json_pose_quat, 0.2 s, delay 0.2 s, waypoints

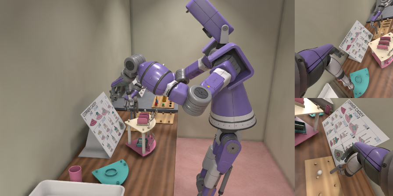R 559 -252 914, 0 0 -100, 70 71 0, 31, tips 14 24 125, 24 70 125, 6 70 126, -10 41 66. L 477 317 1173, 0 0 -100, -82 57 0, 96, tips 15 12 123, 24 -105 124, 6 -106 125, -10 -41 66. Base. Camera 202 1408 1566, 14 -94 -32, -99 -14 -1
{"right": {"position": [0.559, -0.252, 0.914], "rotation": [0.002, -0.381, -0.925, -0.001], "gripper": 0.031, "thumb": [0.014, 0.024, 0.125], "index": [0.024, 0.070, 0.125], "middle": [0.006, 0.070, 0.126], "ring": [-0.010, 0.041, 0.066]}, "left": {"position": [0.477, 0.317, 1.173], "rotation": [0.002, -0.464, 0.886, -0.001], "gripper": 0.096, "thumb": [0.015, 0.012, 0.123], "index": [0.024, -0.105, 0.124], "middle": [0.006, -0.106, 0.125], "ring": [-0.010, -0.041, 0.066]}, "base": [0.000, 0.000, 0.000]}

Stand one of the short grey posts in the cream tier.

{"right": {"position": [0.559, -0.252, 0.872], "rotation": [0.001, -0.376, -0.926, -0.001], "gripper": 0.019, "thumb": [0.015, 0.031, 0.125], "index": [0.024, 0.065, 0.125], "middle": [0.006, 0.064, 0.126], "ring": [-0.010, 0.041, 0.065]}, "left": {"position": [0.477, 0.316, 1.172], "rotation": [0.003, -0.464, 0.886, -0.001], "thumb": [0.015, 0.011, 0.123], "index": [0.024, -0.106, 0.124], "ring": [-0.010, -0.041, 0.065]}, "base": [-0.001, 0.000, 0.000]}
